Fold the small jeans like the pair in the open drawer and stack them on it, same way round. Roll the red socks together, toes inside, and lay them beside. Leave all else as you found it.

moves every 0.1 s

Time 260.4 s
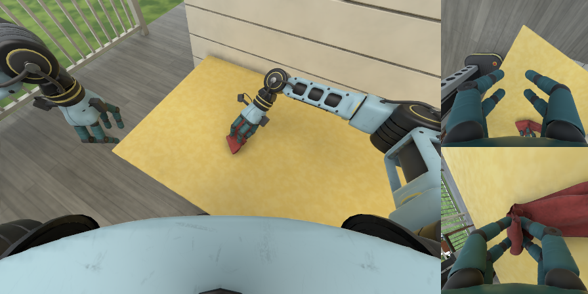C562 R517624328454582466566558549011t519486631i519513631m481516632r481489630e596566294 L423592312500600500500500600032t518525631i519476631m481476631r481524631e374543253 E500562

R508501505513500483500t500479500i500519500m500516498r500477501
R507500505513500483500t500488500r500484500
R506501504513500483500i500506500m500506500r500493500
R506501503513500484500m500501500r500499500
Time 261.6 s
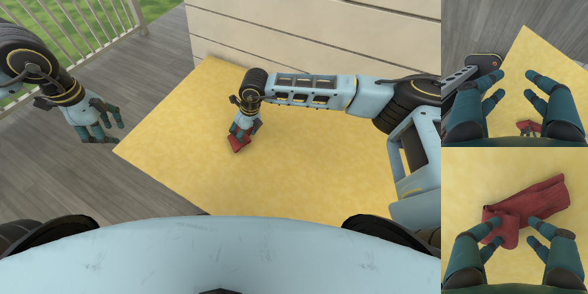C562 R523625333502600502580497560042t519471631i519529631m481529631r481471631e590555300 L423592312500600500500500600032t518525631i519476631m481476631r481524631e374543253 E500562

R503498501508500489500
R503498501508500490500
R502499500506500492500
hold
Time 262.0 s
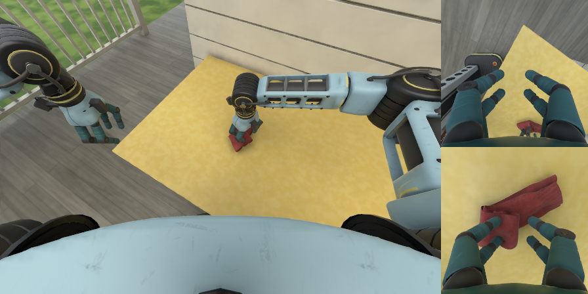C562 R524625334515598511579482559042t519471631i519529631m481529631r481471631e586553302 L423593312500600500500500600032t518525631i519476631m481476631r481524631e374544253 E500562

hold
Rt499500500
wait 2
R501497499t500504500i500495500m500495500r500505500
R500494498501500499500
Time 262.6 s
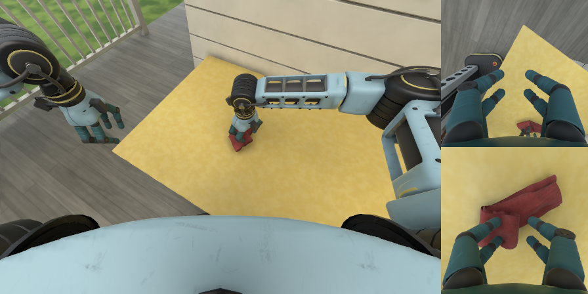C562 R524625334515598511579481558040t518472631i519528631m481528631r481472631e585553302 L423592312500600500500500600032t518525631i519476631m481476631r481524631e374544253 E500562

R499490497502501498500t501502500i500498500m500499500r500502500
R498488496503502496500t500506498i500492498m500492498r500508498
R495489495503503495500t500510497i500486496m500486496r500514496
R493492494504504495500t500511497i500484495m500485496r500515496
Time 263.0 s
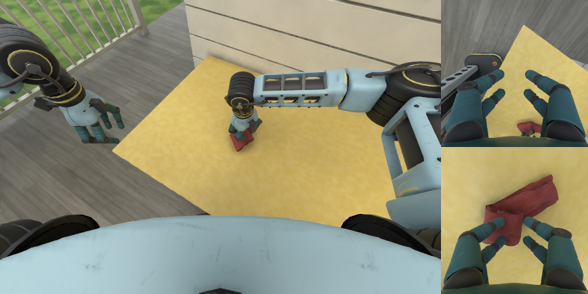C562 R523622333518597513579477557029t518477630i519522631m481523630r481478630e584551303 L423592312500600500500500600032t518525631i519476631m481476631r481524631e374544253 E500562

R489496491503504495500t500506499i500491498m500492498r500509498
R487499490503504496500t500493502i500510503m500509503r500490503
R485501489503504496500m500512504
R489501491
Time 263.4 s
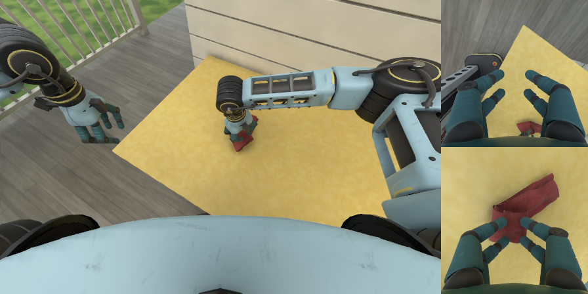C562 R519621330525595516580470552024t518479630i519519630m481519630r481480630e578551305 L423592312500600500500500600032t518525631i519476631m481476631r481524631e374544253 E500562

Rt500497501
hold
hold
hold
hold
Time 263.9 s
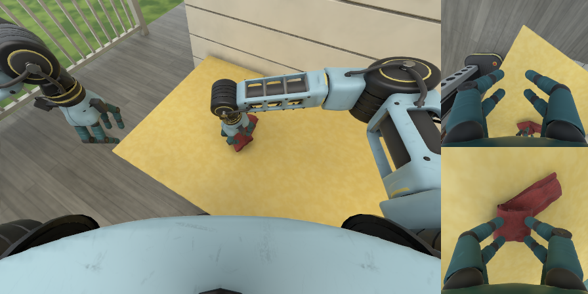C562 R517621329526595517580469550032t518476631i519524631m481524631r481476631e576551306 L423592312500600500500500600032t518525631i519476631m481476631r481524631e374544253 E500562

hold
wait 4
R498500497501501499500
R496501495501502498500
R493503493502503497500
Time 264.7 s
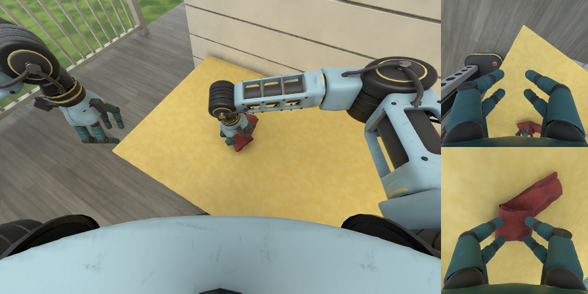C562 R516621328528594517581467549032t518476631i519524631m481524631r481476631e575551306 L423592312500600500500500600032t518525631i519476631m481476631r481524631e374544253 E500562

R492506492502504497500
R493509493502503497500
R495512495501503498500
R497514497501502498500
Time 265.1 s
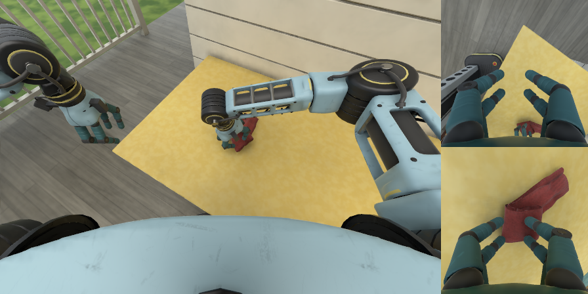C562 R514624326532593518581464546032t518476631i519524631m481524631r481476631e570553307 L423593312500600500500500600032t518525631i519476631m481476631r481524631e374544253 E500562

R499515498
R501513498
R501510499
R502506499
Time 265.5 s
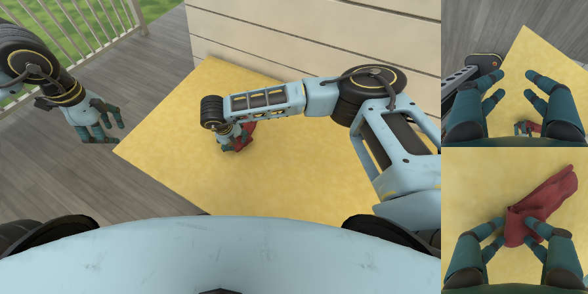C562 R514629326533593518581463545032t518476631i519524631m481524631r481476631e568555307 L423592312500600500500500600032t518525631i519476631m481476631r481524631e374544253 E500562

hold
hold
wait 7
R501500500501500499500t500505500i500495500m500495500r500505500
R502500500502500498500
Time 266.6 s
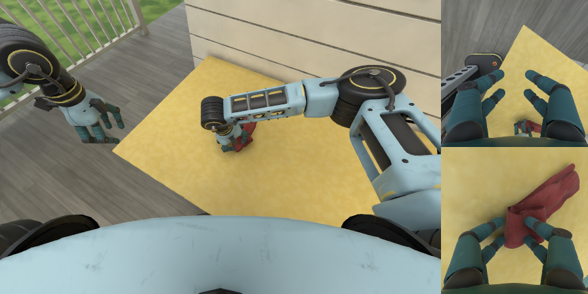C562 R514629326533593518581462545030t518477631i519523631m481523631r481477631e568555307 L423592312500600500500500600032t518525631i519476631m481476631r481524631e374544253 E500562

R503501501502500497500t500505500i500495500m500494500r500505500
R504501501502500496500t500505500i500495500m500494500r500505500
R504501501502500496500t500505500i500495500m500494500r500505500
R504501500502500497500t500505500i500495500m500494500r500505500
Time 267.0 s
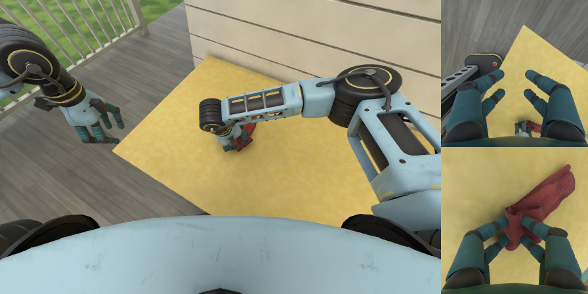C562 R515629327537591520579458544018t518484631i519518631m481517631r481483631e567555307 L423592312500600500500500600032t518525631i519476631m481476631r481524631e374544253 E500562

R504501500502500498500t500506500i500494500m500494500r500505500
R504501501502500498500t500506500i500494500m500494500r500505500
R503501501501500497500t500506500i500494500m500494500r500505500
R503501501501500497500t500506499i500494499m500493499r500506499
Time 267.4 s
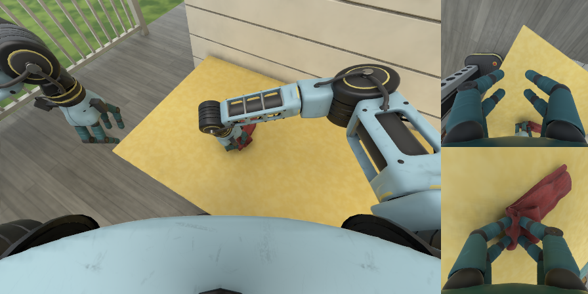C562 R516630327539589522578455543009t518489632i519514632m481512632r481486632e566555307 L423592312500600500500500600032t518525631i519476631m481476631r481524631e374544253 E500562

R503501500501500497500t500507499i500493499m500492499r500506499
R503501500502500498500t500507499i500497499m500492499r500507499
Rt500501499m500497498
R502501500t500504498i500492497m500492497r500506498
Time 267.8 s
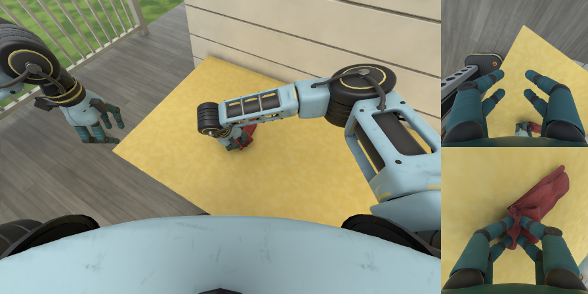C562 R517630328542588523577452542006t518492632i519515633m481511633r481488632e565555307 L423593312500600500500500600032t518525631i519476631m481476631r481524631e374544253 E500562

R502501500500500500500t500509496i500485494m500486494r500512495
Rt500513495i500480492m500480491r500517492
Rt500514494i500479491m500479490r500519491
hold
Rr500518491
hold
R501500499500499500500
R500498499499497501500
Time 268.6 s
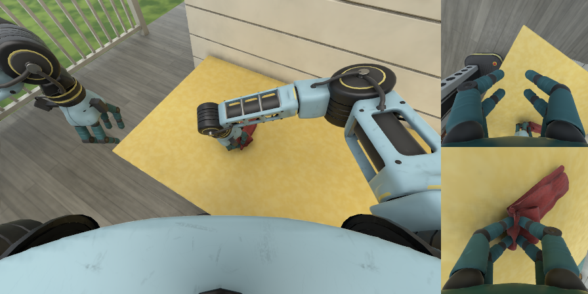C562 R517630328543587524576451542004t518493632i519513632m481509632r481490632e565555307 L423592312500600500500500600032t518525631i519476631m481476631r481524631e374543253 E500562

R500496498499493502500
R500493498498490503500
R499491497498487504500
R499490498497485504500
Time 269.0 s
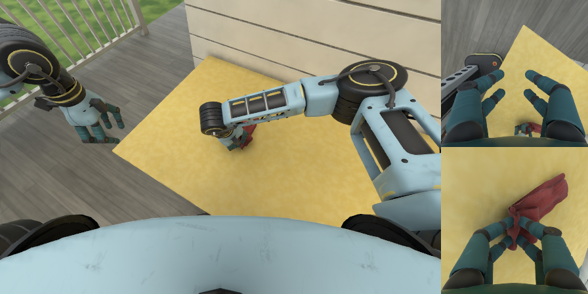C562 R516627327537589527572455552003t518493632i519513632m481509632r481490632e567553307 L423592312500600500500500600032t518525631i519476631m481476631r481524631e374543253 E500562

R499490499496485505500
R500491500494485505500
R501492500493486506500
R502492501493487506500
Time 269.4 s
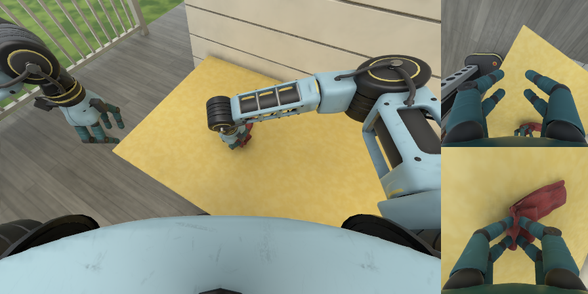C562 R516625327528592527565462565003t519493632i519512632m481509632r481490632e573551306 L423592312500600500500500600032t518525631i519476631m481476631r481524631e374544253 E500562

R502493501493487507500
R501493502493487507500
R501494502494488506500
R502496502495490505500
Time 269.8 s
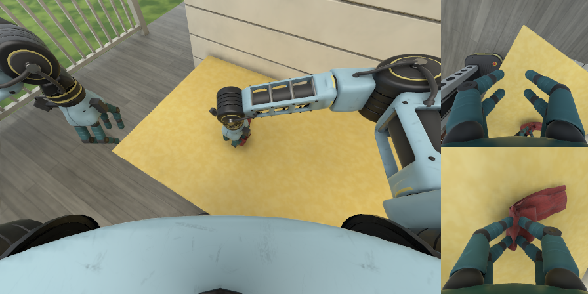C562 R515623328516596522556473578003t519493632i519512632m481508632r481490632e579549305 L423592312500600500500500600032t518525631i519476631m481476631r481524631e374544253 E500562

R502497501496494503500
hold
R501499499499499501500
hold
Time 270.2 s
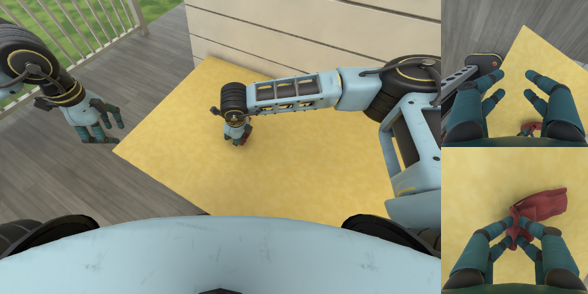C562 R516622328513597520553476581003t519493632i519512632m481508632r481490632e581549304 L423592312500600500500500600032t518525631i519476631m481476631r481524631e374544253 E500562

hold
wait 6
R501499500499499500500
R501498501498498501500
R501497502496498502500
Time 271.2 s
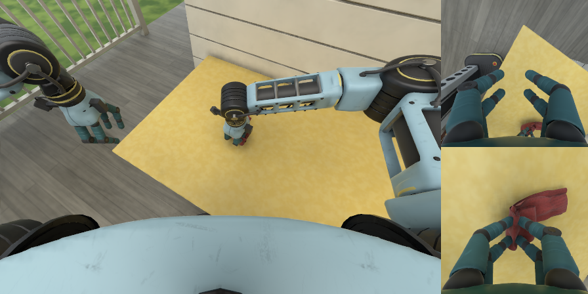C562 R516622329513597519553477582003t519493632i519512632m481508632r481490632e581549304 L423592312500600500500500600032t518525631i519476631m481476631r481524631e374544253 E500562

R502496504494497504500
R502495505492497505500
R502495506491496506500
R502494508490495506500
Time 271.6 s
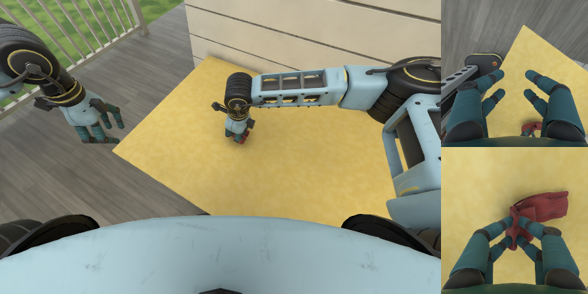C562 R516621330507599511551486585003t519493632i519512632m481508632r481490632e583549303 L423592312500600500500500600032t518525631i519476631m481476631r481524631e374544253 E500562

R503494509489495506500
R503494510489495507500i500480491
R503496510488495507500
R503497510488495507500
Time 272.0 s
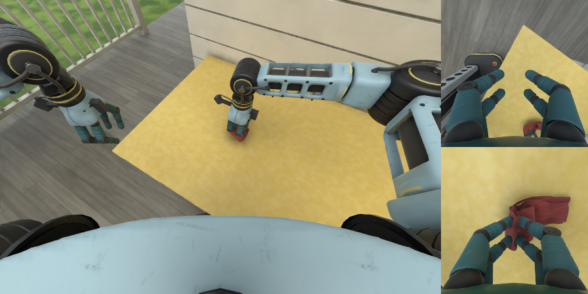C562 R516619333500600499546501589003t519493632i519512632m481508632r481490632e585550303 L423592312500600500500500600032t518525631i519476631m481476631r481524631e374544253 E500562

R504497510488495507500
R504497511488496507500
R504498511488497506500
R503498511487497506500
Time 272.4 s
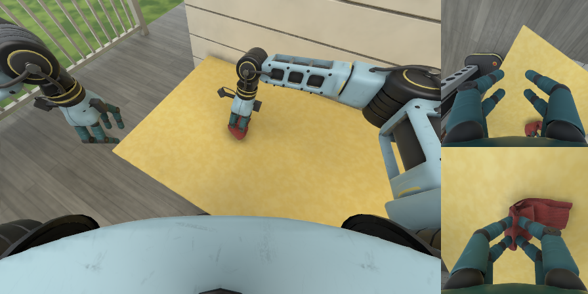C562 R517618337492598484541518589003t519492632i519512632m481508632r481489632e584553303 L423592312500600500500500600032t518525631i519476631m481476631r481524631e374544253 E500562

R503498512487497506500
R504499513487497506500
R505500514488497506500
R506501515488497505500
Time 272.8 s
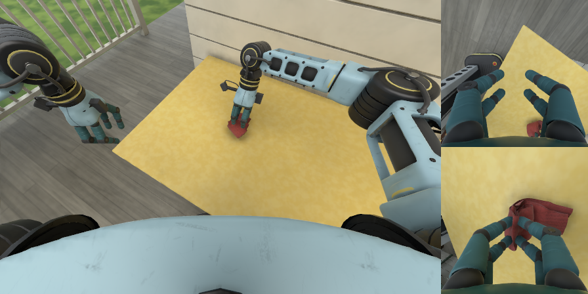C562 R518618341487594468536534587003t519492632i519511632m481508632r481489632e579555304 L423592312500600500500500600032t518525631i519476631m481476631r481524631e374544253 E500562

R507502516488498505500
R508503518488498505500
R508505518490499505500
R508506516495499503500
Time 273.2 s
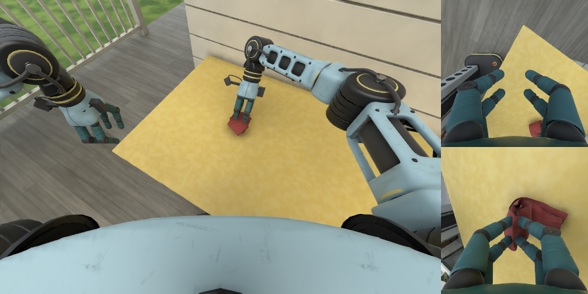C562 R520618346483588456532547582003t519492632i519511632m481507632r481489632e568558306 L423592312500600500500500600032t518525631i519476631m481476631r481524631e374544253 E500562

R507507513500499500500
R507506510503500498500
R505506507504500498500
R504504504
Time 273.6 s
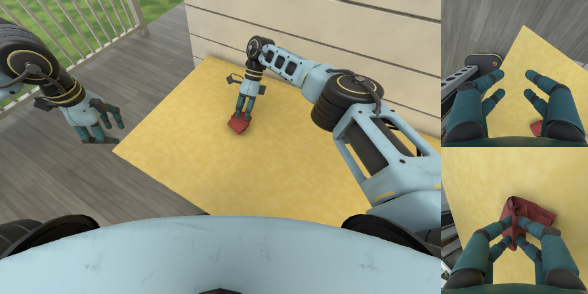C562 R522621351482588455532548582003t519492632i519511632m481507632r481489632e562559307 L423592312500600500500500600032t518525631i519476631m481476631r481524631e374544253 E500562

hold
hold
R501499499
hold
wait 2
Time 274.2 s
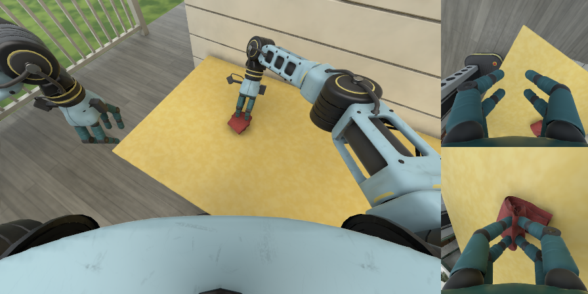C562 R522622352483588456532547582003t519492632i519511632m481507632r481489632e561559307 L423592312500600500500500600032t518525631i519476631m481476631r481524631e374544253 E500562

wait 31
R502501501505501498500
R504501504511502496500t500508495i500487493m500488493r500513493
R505501506515503494500t500494498i500501498m500504498r500498498
R506500507516503494500t500482499i500514499m500518499r500486499
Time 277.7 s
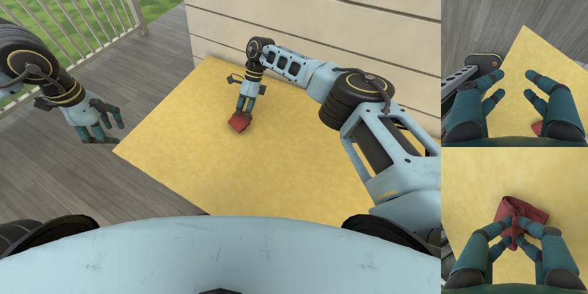C562 R523622353485592463534540585003t519492632i519511631m481508631r481489632e567558306 L423593312500600500500500600032t518525631i519476631m481476631r481524631e374544253 E500562

R505500507516503494500t500481500i500517500m500520500r500483500
R505500507516504494500t500485500i500515500m500517500r500485500
R505500507516504494500t500494500i500507500m500508500r500493500
R505500506515504494500t500499500
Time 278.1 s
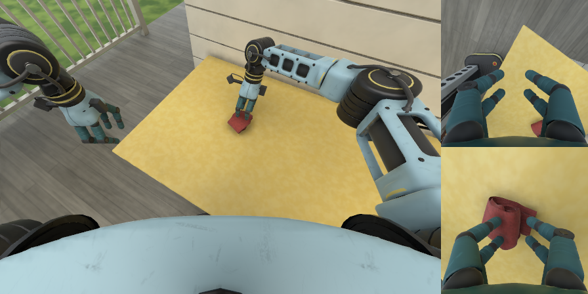C562 R525623357492598484541518589040t519471631i519527631m481528631r481472631e574555306 L423592312500600500500500600032t518525631i519476631m481476631r481524631e374544253 E500562

R505500506514503493500
R505500506514503493500
R505500505513503493500
R504499505512503494500
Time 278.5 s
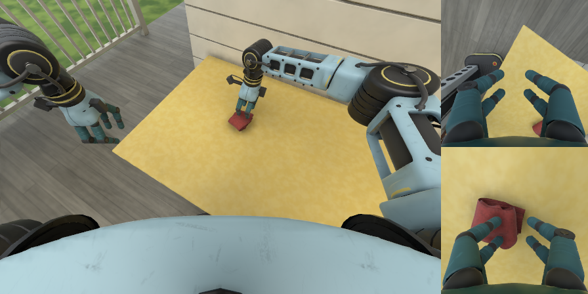C562 R526623360500600500545500589039t519472631i519528631m481528631r481472631e578553305 L423592312500600500500500600032t518525631i519476631m481476631r481524631e374544253 E500562

R503499503511502495500
R502499503511502495500
R503499502510502495500
R503499502510502495500
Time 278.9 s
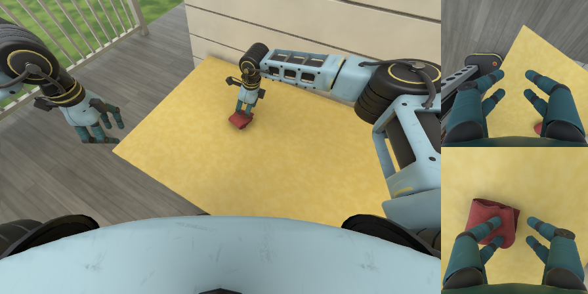C562 R527623362507599513547486587039t519472631i519528631m481528631r481472631e579551305 L423592312500600500500500600032t518525631i519476631m481476631r481524631e374544253 E500562

R502499501
hold
hold
hold
R501497499500501500500t500494500i500506500m500506500r500494500
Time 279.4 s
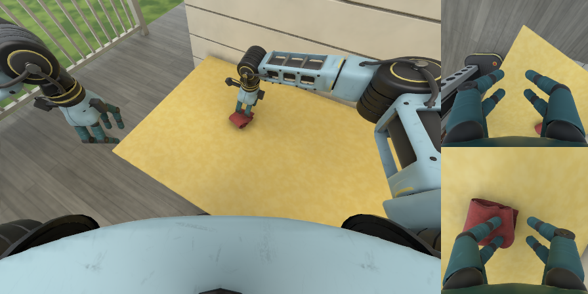C562 R528623362510598518547480586039t519472631i519528631m481528631r481472631e579550305 L423592312500600500500500600032t518525631i519476631m481476631r481524631e374544253 E500562

R501494499499502500500t500482500i500518500m500518500r500482500
R501490499498502501500t500474500i500527500m500527500r500473500
R500487498498503501500
R500486498497504502500
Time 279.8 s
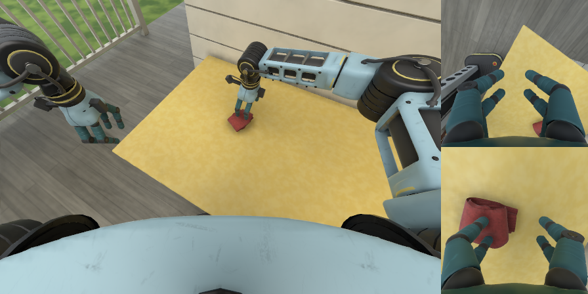C562 R528620362509598516549481585086t519448631i519550632m481551632r481450632e579549305 L423592312500600500500500600032t518525631i519476631m481476631r481524631e374544253 E500562

R499487497496504502500
R498489496496505503500
R497492495496505503500
R496494494496506503500
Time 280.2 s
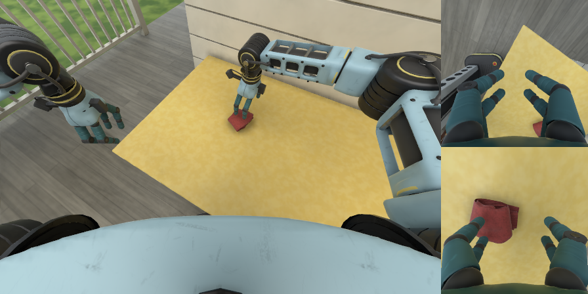C562 R527616361507599512555486583094t519445631i519555631m481556631r481445631e579548305 L423592312500600500500500600032t518525631i519476631m481476631r481524631e374544253 E500562

R496495493495506503500
R495496493495506504500
R495497493495506504500
R495500492496506503500
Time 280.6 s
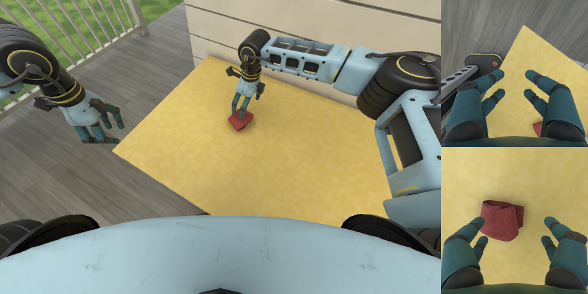C562 R525615359504600506561493579094t519445631i519555631m481556631r481444631e579548305 L423592312500600500500500600032t518525631i519476631m481476631r481524631e374544253 E500562

R495501492496506503500
R495503493497506503500
R495504493497506502500
R496504494498505502500
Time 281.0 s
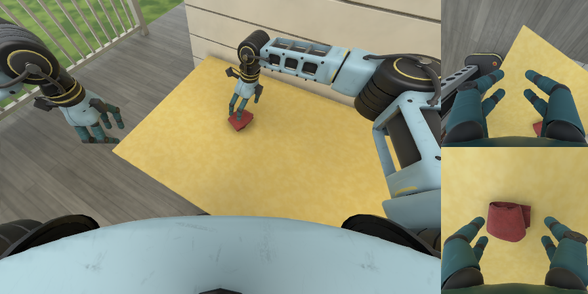C562 R523616357501600501566498575094t519445631i519555631m481556631r481444631e578549305 L423592312500600500500500600032t518525631i519476631m481476631r481524631e374544253 E500562

R497503495
hold
hold
R501500499
hold
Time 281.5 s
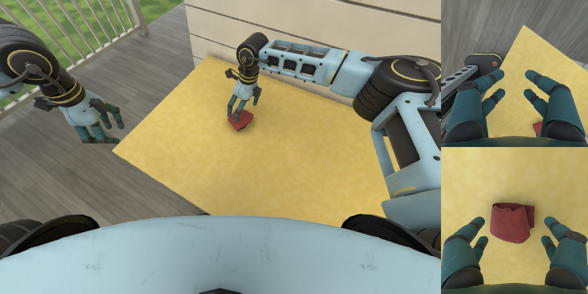C562 R522617356500600500568500573094t519445631i519555631m481556631r481444631e578550305 L423592312500600500500500600032t518525631i519476631m481476631r481524631e374544253 E500562

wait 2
R502500499501501500500
R502500500501501499500
R503500500502501498500
R503500501
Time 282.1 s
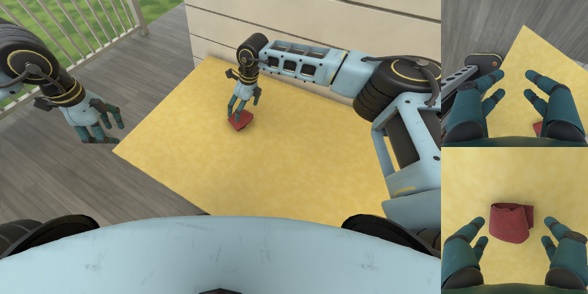C562 R522617356501600501569498572094t519445631i519555631m481556631r481444631e578550305 L423592312500600500500500600032t518525631i519476631m481476631r481524631e374544253 E500562

R503501501503501498500
R503501501503501497500e497495501
R504502501504501497500
R504502502504501496500
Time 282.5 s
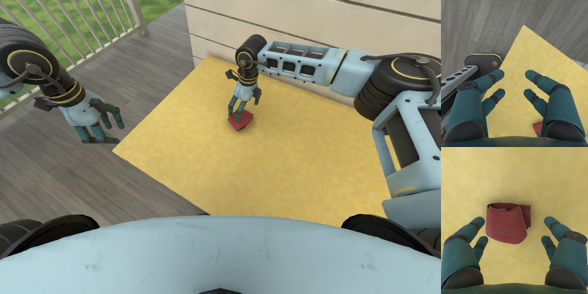C562 R523618357504600504569494572094t519445631i519555631m481556631r481444631e578549305 L423592312500600500500500600032t518525631i519476631m481476631r481524631e374544253 E500562

R504502502504501496500
R504503502504501496500
R504503502504501496500
R504504502504501496500
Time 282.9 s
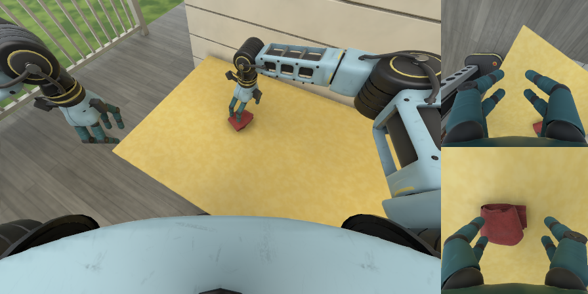C562 R524619358509599509570488570094t519445631i519555631m481556631r481444631e577548305 L423593312500600500500500600032t518525631i519476631m481476631r481524631e374544253 E500562

R503505501504501496500
R503506501505500496500
R503507501505500496500
R504506502505500496500
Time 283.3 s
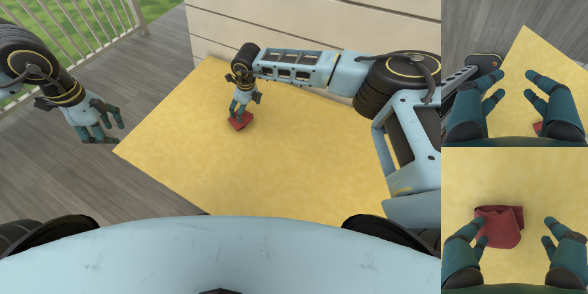C562 R525621359514598514569481569094t519445631i519555631m481556631r481444631e576548306 L423593312500600500500500600032t518525631i519476631m481476631r481524631e374544253 E500562

R504504503504500496500
R506502504
R508501506502500498500
R510500508
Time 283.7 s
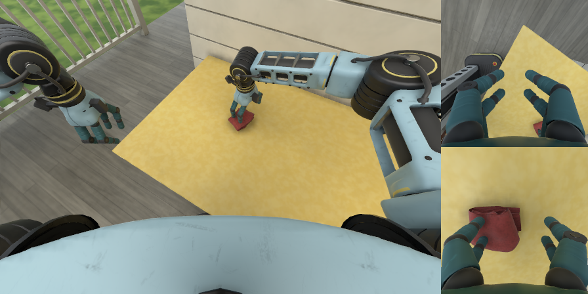C562 R527622361517597517569476568094t519445631i519555631m481556631r481444631e576548306 L423593312500600500500500600032t518525631i519476631m481476631r481524631e374544253 E500562

R511500509501500499500
R510499508
R510499508
R510499508
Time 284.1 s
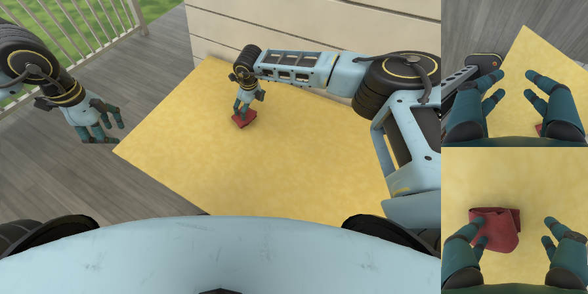C562 R530622364518597518569475568094t519445631i519555631m481556631r481444631e576548306 L423593312500600500500500600032t518525631i519476631m481476631r481524631e374544253 E500562

R510499508
R511498508
R511498508
R510498508
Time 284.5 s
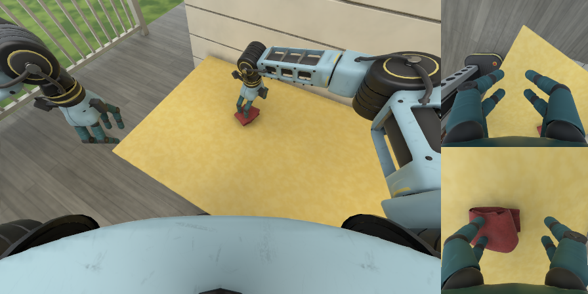C562 R533622366518597518569475568094t519445631i519555631m481556631r481444631e577549305 L423593312500600500500500600032t518525631i519476631m481476631r481524631e374544253 E500562

R509499507
R508499506
R508499506
R507498505
